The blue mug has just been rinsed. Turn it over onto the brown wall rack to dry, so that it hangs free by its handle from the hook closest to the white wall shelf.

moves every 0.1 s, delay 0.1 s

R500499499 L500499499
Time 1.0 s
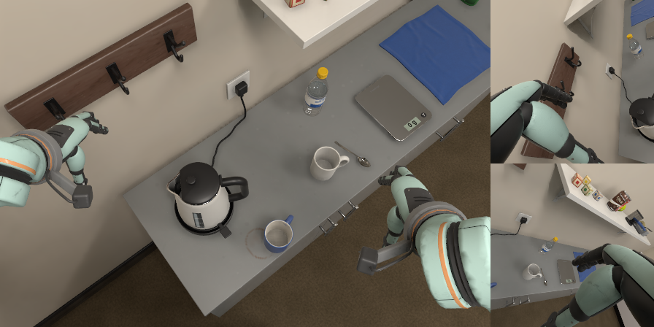C567 R551636288500600500513500599080t513490603i518589604m503590605e612611231 L443637310500600500487500401080t513510603i518411604m503411605e378624256

R500502499 L500501499e499496497
R500509499e500502496 L500508499e498496494
R500517498e500506493 L500517498e497503493
R500522498e500513495 L500522498e498510494
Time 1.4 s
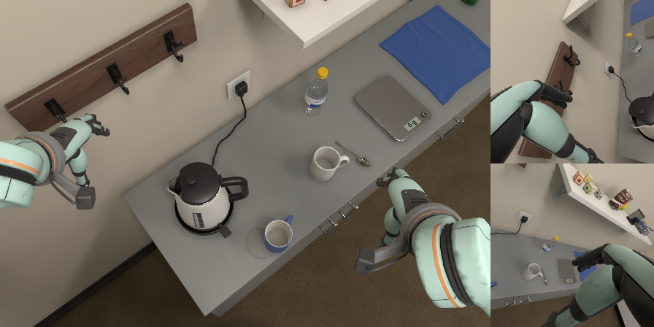C567 R551639288500600500513500599080t513490603i518589604m503590605e612612230 L443641310500600500487500401080t513510603i518411604m503411605e378623255

R501523499e500518498 L500523499e498514496
R501520499e500517499 L500521500e499514497
R500515499e500515499 L500516499e500513498
R500507498e499510499 L500507498e500509499
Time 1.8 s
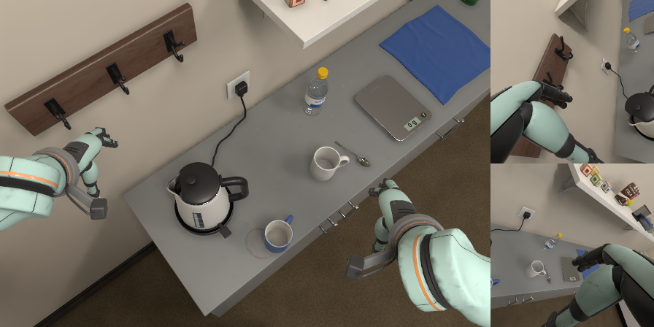C567 R551650288500600500513500599080t513490603i518589604m503590605e613618228 L443652310500600500487500401080t513510603i518411604m503411605e377628253

L500499497
hold
hold
hold
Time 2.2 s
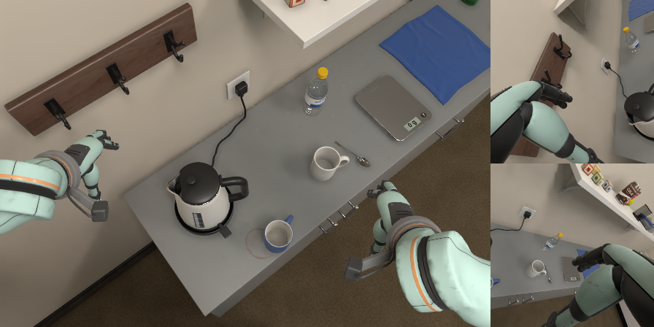C567 R551651288500600500513500599080t513490603i518589604m503590605e612621228 L443652310500600500487500401080t513510603i518411604m503411605e377630252

hold
Lt500501500i500498500
Lt500507497i500492496m500495498
Lt500513493i500486493m500489494
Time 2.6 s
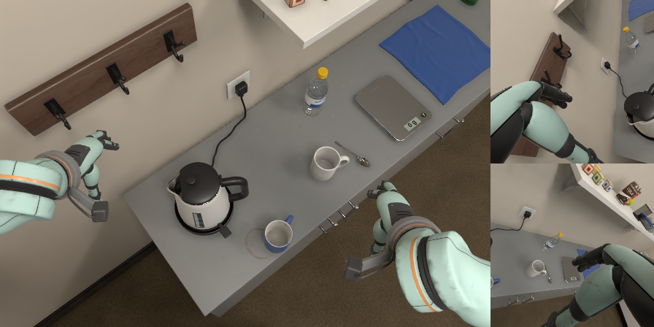C567 R551651288500600500513500599080t513490603i518589604m503590605e612621228 L443652310500600500487500401080t513511603i518410604m503410605e377630252

Lt499516489i500482488m500483489
Lt499514489i500486489
Lt499509492i500491492m500491493
Li500494494m500494495
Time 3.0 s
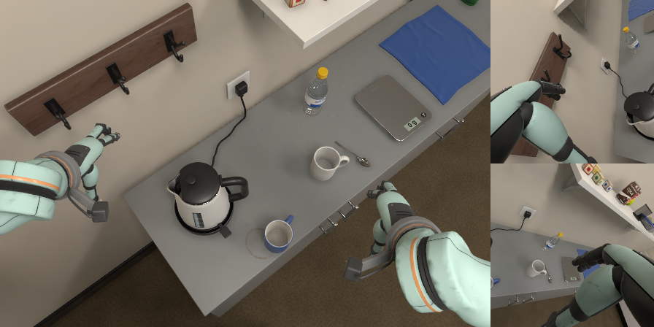C567 R551651288500600500513500599080t513490603i518589604m503590605e612621228 L443652310500600500487500401080t512528592i518393594m503394595e377630252

Lt501502498i500497497
Lt501500500i500501500m500500499
L503502498501501501500t501499501m500501501
L508507497502503501500i500502501
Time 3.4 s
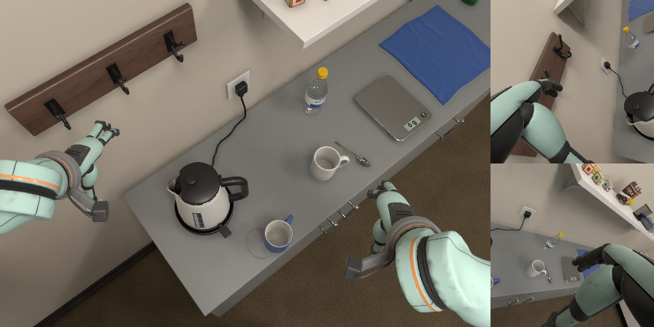C567 R551651288500600500513500599080t513490603i518589604m503590605e612621228 L443653310500600500487500401080t513531590i518391591m503390591e377630252

L516515496503506503500t500499501i500502501
L525525493504510505500m500501500
L533533492506513506500t500499501m500502501
L537537491507515506500t500495503i500504502m500503501
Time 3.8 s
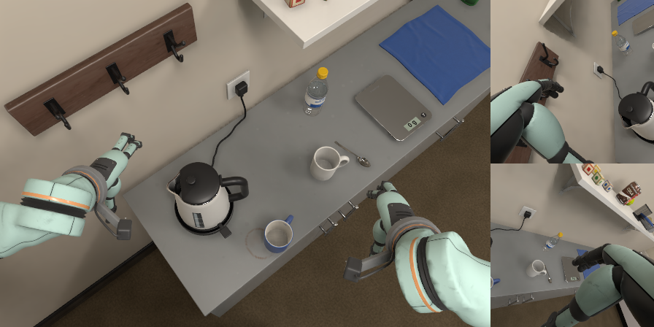C567 R551651288500600500513500599080t513490603i518589604m503590605e612621228 L451661308494600506475504403080t513530591i518393592m503391592e379633256

L538539491507515507500t500498502i500501501m500501501
L537539490507515507500t500493504i500504502m500502501
L537539490507516507500t500500501i500499500m500500501
L537539490507516506500t500502498i500498499
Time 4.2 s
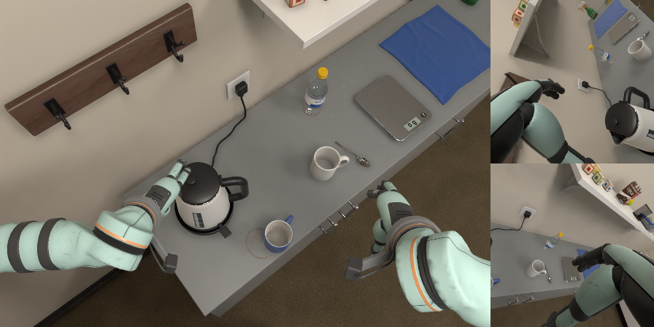C567 R551651288500600500513500599080t513490603i518589604m503590605e612621228 L467679305486597518453510412080t513525594i518396594m503394594e387642267

L537540490507515506500t500504498m500499500
L537540491508515507500i500499500
L536540491508515507500t500501500
L535541491507516507500
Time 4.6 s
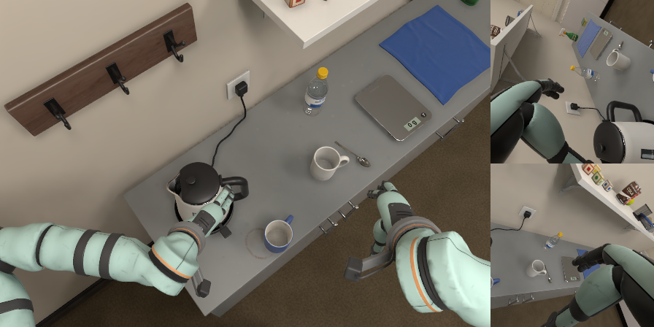C567 R551651288500600500513500599080t513490603i518589604m503590605e612621228 L484697302482593533433513427080t513528593i518393593m503393594e400656276

L535542492507516506500i500501500m500501500
L534542493507515506500i500501501m500501501
L532542494508515507500t500499500
L531543494508516507500e527523501
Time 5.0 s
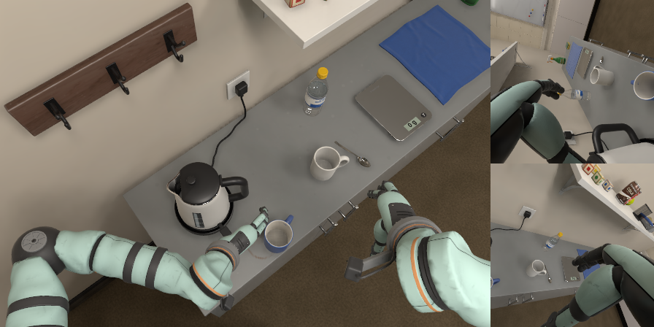C567 R551651288500600500513500599080t513490603i518589604m503590605e612621228 L499715300482587546417511445080t513528593i518394593m503393594e413671280

L530545495507516506500i500501500m500501500e526519500
L528546497507516506500t500499501e526519498
L526547499507516506500e525517496
L523549500507515506500e525517495
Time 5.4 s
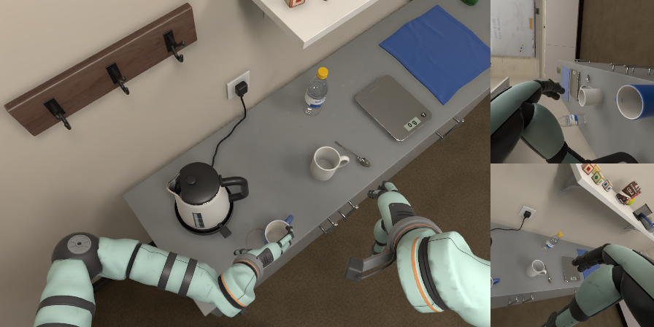C567 R552651288500600500513500599080t513490603i518589604m503590605e612621228 L513735298486579559406507468080t513527593i518395594m503394595e425681279

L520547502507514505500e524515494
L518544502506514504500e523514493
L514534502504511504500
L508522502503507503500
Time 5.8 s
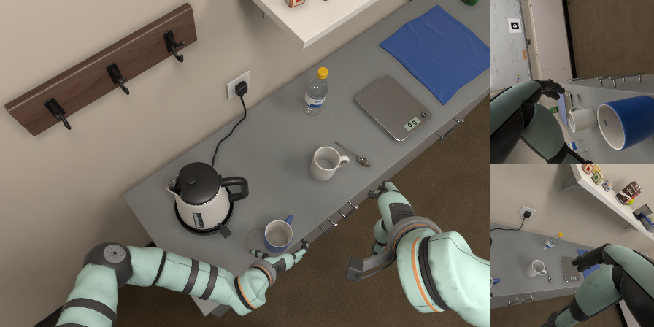C567 R552651288500600500513500599080t513490603i518589604m503590605e612621228 L523755299493572569401502489080t513526594i518395594m503395595e437688277

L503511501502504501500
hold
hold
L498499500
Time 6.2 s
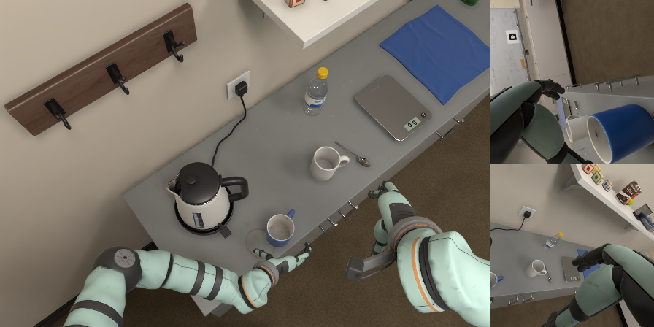C567 R552651288500600500513500599080t513490603i518589604m503590605e612621228 L525760299495570571400500494080t513526594i518395594m503395595e440691275

hold
hold
L500500506500502500500
L502503513500504500500t500498501i500501501m500502502
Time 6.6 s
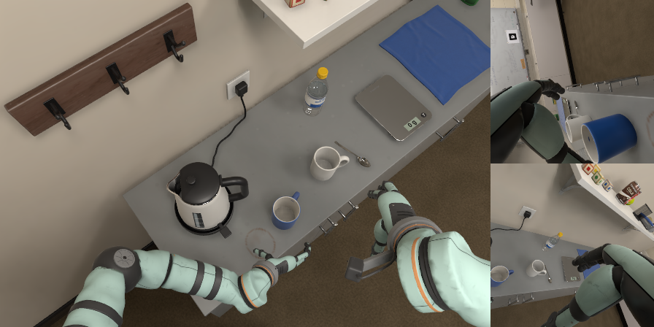C567 R552651288500600500513500599080t513490603i518589604m503590605e612621228 L525760300496570571400500494080t513526594i518395594m503395595e440691275

L505507524500506500500m500501501
L506511533499508500500t500489506i500507504m500504502
L505514533499507500500t500497502i500504503m500504503
L504516530500506500500t500499501i500504503m500504503
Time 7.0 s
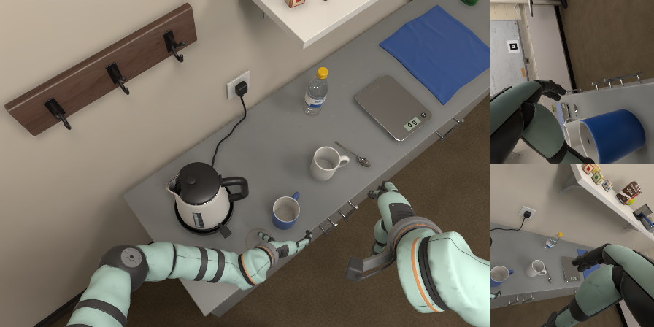C567 R552651288500600500513500599080t513490603i518589604m503590605e612621228 L528765312502571571400500504080t513521597i518399596m503397596e444689276

L502516523t500501500i500502502m500504503
L501515518i500504503m500504503
L501515515t500498502i500504503m500504503
L500513512t500496502i500505503m500504503
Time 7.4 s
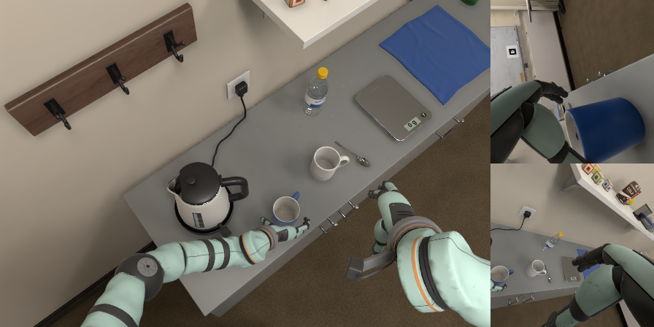C567 R552651288500600500513500599080t513490603i518589604m503590605e612621228 L529772322505571570400500508080t513521598i517402599m503402600e450693272

L499509508t500496502m500503502
L499505504m500502501
L499501501t500498501
Lt500498501i500501500m500502500
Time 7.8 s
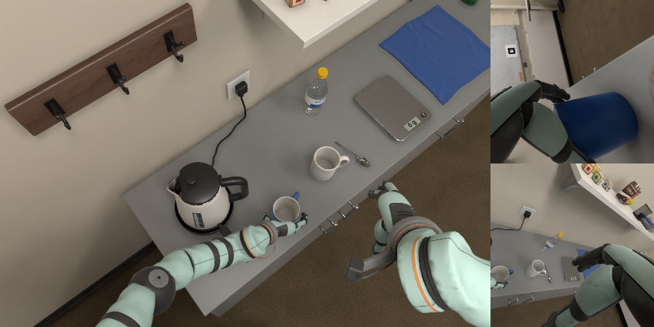C567 R552651288500600500513500599080t513490603i518589604m503590605e612621228 L529777326505571570400500508080t513516600i517406602m503406603e456699267

Lt500491503i500508503m500505501
Lt500500501i500501501m500502501
Lt500496502i500505502m500506502
Lt500493503i500508502m500510502
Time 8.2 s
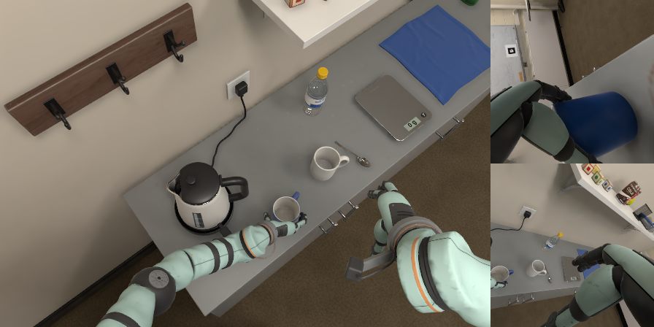C567 R552651288500600500513500599080t513490603i518589604m503590605e612621228 L529777326505571570400500507080t513513602i517410603m503409604e456699266

Lt500488502i500509502m500510501
Li500508501m500501500
Li500505500m500498500
Lt500494501i500504501m500504500
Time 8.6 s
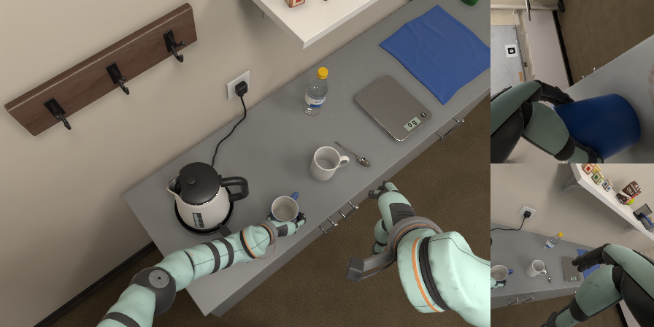C567 R552651288500600500513500599080t513490603i518589604m503590605e612621228 L529777325505571570400500508073t513503604i517419605m504416605e456699266

Lt501476501i500515501m500511500
Lt502460497i499527500m500516500
Lt502455493i499530498m500516499
Lt502455492i499530498m500517499
Li499529497
hold
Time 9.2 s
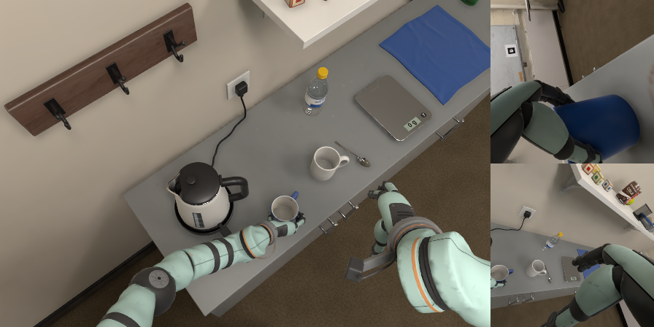C567 R552651288500600500513500599080t513490603i518589604m503590605e612621228 L529777326505571570400500507066t513499605i518422606m503419605e456699266

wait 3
L498497498
L498496498
hold
hold
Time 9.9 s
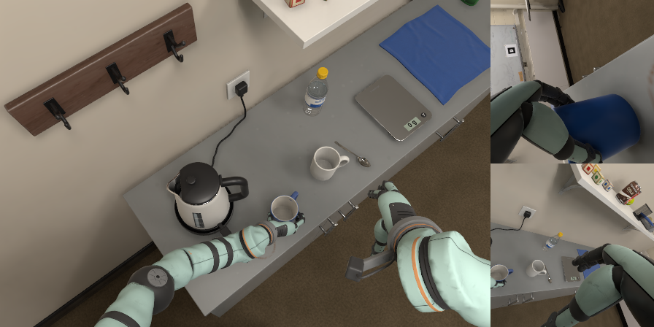C567 R552651288500600500513500599080t513490603i518589604m503590605e612621228 L529776325505571570400500507066t513499605i518422606m503419605e455698267

hold
Lt501472498i499518500m501510500
Lt500495500i500503500m500502500
Lt500501500i500499500m500499500
Lt500501500i500499500m500498500
Lt499501501i500498501m500498500
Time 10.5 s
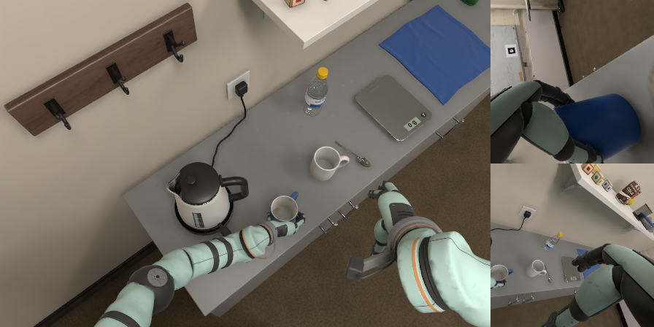C567 R552651288500600500513500599080t513490603i518589604m503590605e612621228 L529776325505571570400500507070t514502605i518420605m503418605e455698267

Lt499501500i500498500m500498500
Lt499507498i500492498m500493499
Lt500510497i500491497m500492499
Lt500508497
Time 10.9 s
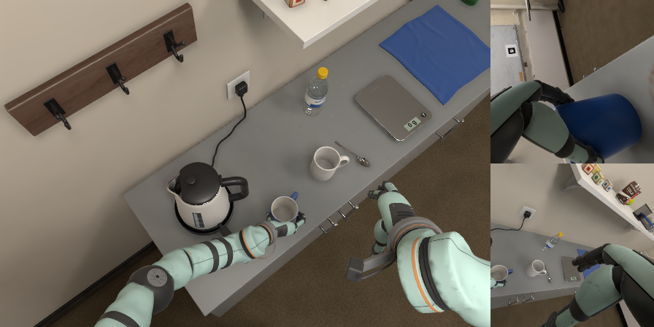C567 R552651288500600500513500599080t513490603i518589604m503590605e612621228 L529776325505571570400500507074t513504605i518418606m503415605e455698267

Lm500497499
Lt500502499i500498499
hold
L499498501
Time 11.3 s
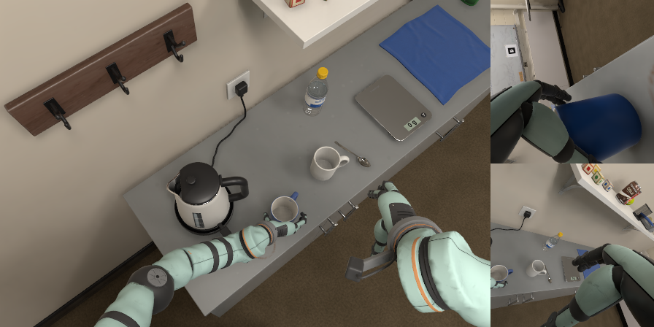C567 R552651288500600500513500599080t513490603i518589604m503590605e612621228 L529776325505571570400500507080t513512602i518409603m503408604e455698267

L500498507
L500498510
L499498508
L499498505
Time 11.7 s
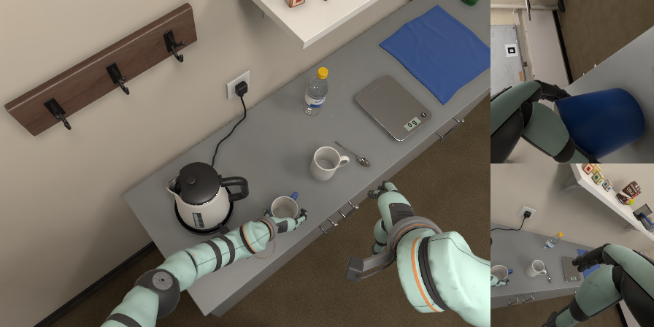C567 R552651288500600500513500599080t513490603i518589604m503590605e612621228 L530776328505571570400500508080t513513602i518408602m503408604e458699265

hold
hold
Lt500499501m500502501
Lt500494503i500506503m500507502
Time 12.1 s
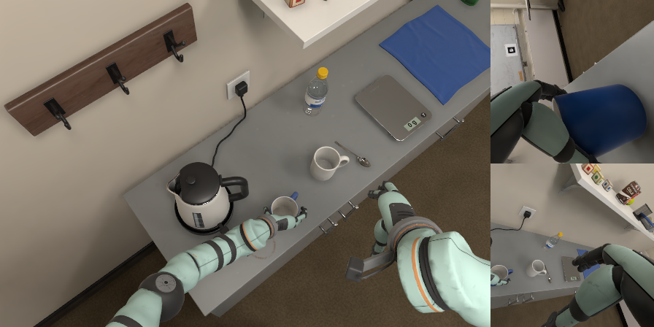C567 R552651288500600500513500599080t513490603i518589604m503590605e612621228 L530776330505571570400500508080t513513602i518408602m503408604e460700264

Lt500488503i500510503m500512501
Lt500499500i500511502m500511500
Lt500499500i499500500m500499500
Lt500487503i499504502m500500501
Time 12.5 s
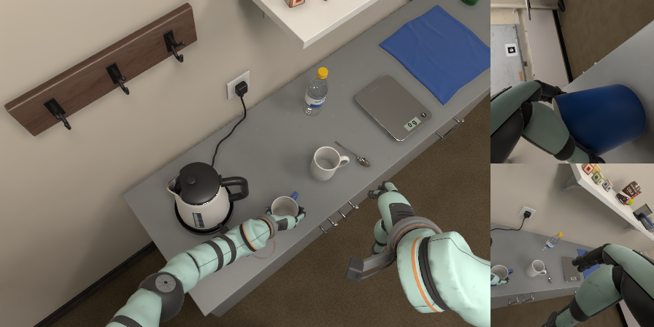C567 R552651288500600500513500599080t513490603i518589604m503590605e612621228 L530776330505571570400500508079t513509603i518416605m503418605e460700264

Lt500471503i499511503m500504501
Lt500469502i500519503m500508500
Lt500469501i499523503m501511499
Lt501469500i499525503m501513499
hold
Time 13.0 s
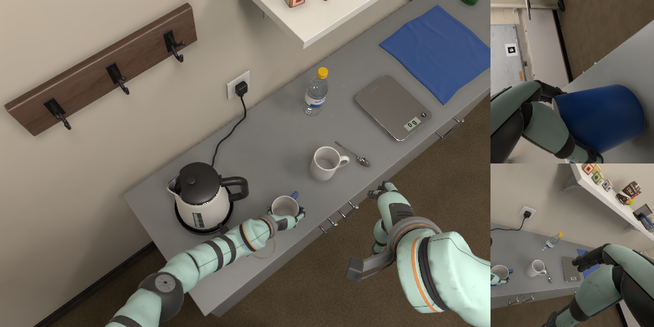C567 R552651288500600500513500599080t513490603i518589604m503590605e612621228 L530776330505571570400500507073t513502605i518415605m503418606e460700264

hold
L500490498
L501482497501500499500
L501469495501500497500
L500457493502499496500e478465529
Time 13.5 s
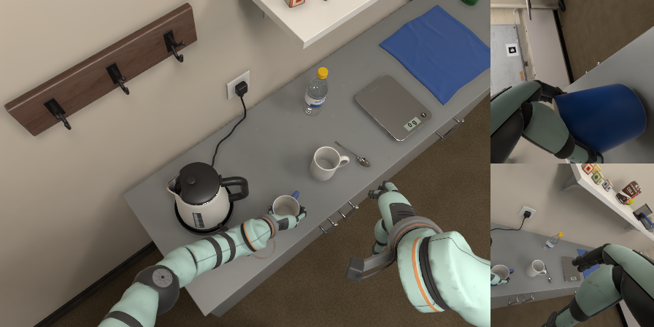C567 R552651288500600500513500599080t513490603i518589604m503590605e612621228 L530773329505570571400500507072t513502605i519415605m504418606e457697268

L496449496504497493500e472468525
L491446499506496489500e465482516
L487447503508495486500e461494508
L485448506509494485500
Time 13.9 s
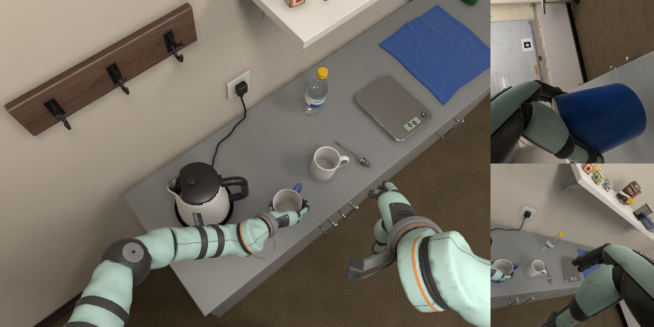C567 R552651288500600500513500599080t513490603i518589604m503590605e612621228 L529753328510566575401510504072t514502605i519416605m504418606e443684278

L484450507510494484500
L483451508511494484500
L483452508510494484500
L484452507510494484500e478508493
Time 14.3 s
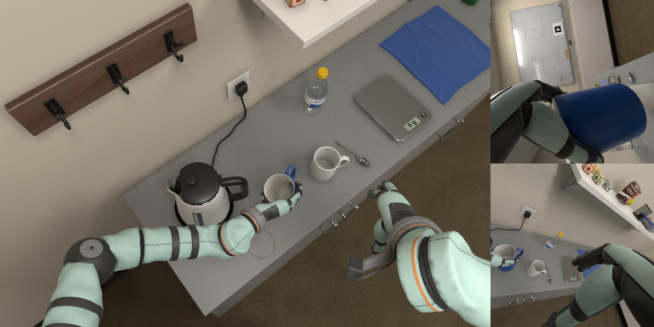C567 R551651288500600500513500599080t513490603i518589604m503590605e612621228 L522732331516552584405532498072t514502605i519416605m504418606e427686278

L484452507511494483500e482507493
L484452507511493483500e485508493
L483453507511493484500e488508493
L483454508511494484500e491507494
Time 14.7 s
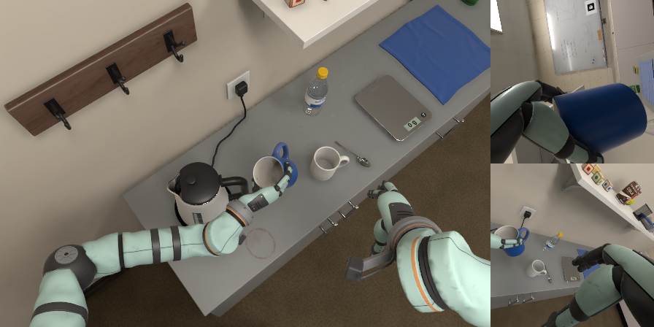C567 R551651288500600500513500599080t513490603i518589604m503590605e612621228 L516711335518536592416554495072t513502605i519416605m504419606e419688275

L483456509510494484500e494506495
L483458509510493484500e498507495
L483458509510493484500i498521503e500507496
L482460510511494484500e502506497
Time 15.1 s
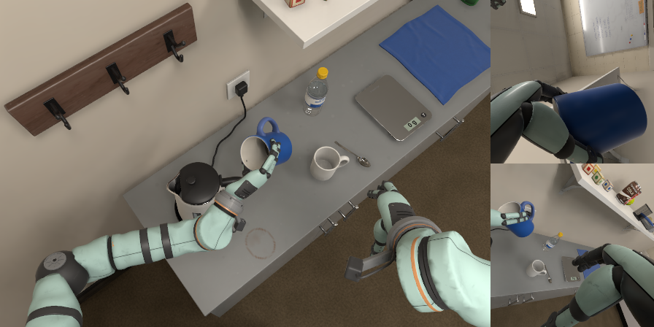C567 R551651288500600500513500599080t513490603i518589604m503590605e612621228 L508692339515518597432573497072t513503605i519416606m504419606e415691272

L481463511511494484500e504505499
L481465512510493485500e507504500
L480468514510493485500e509503500
L479469515510494484500e511502501
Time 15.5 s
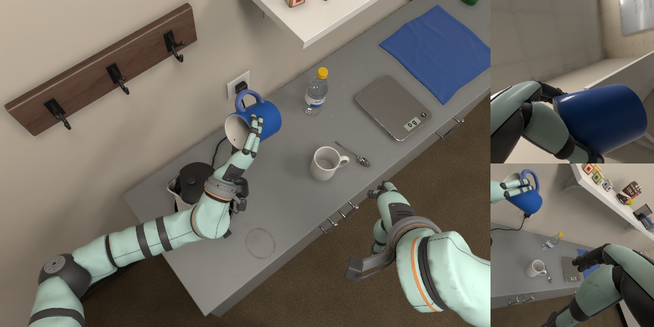C567 R551651288500600500513500599080t513490603i518589604m503590605e612621228 L500676345508501600451587503073t513503605i519415606m504419606e416693272

L478471516510494484500e513501502
L478473516510493485500e515500504
L477473518509493485500
L477475520508494486500
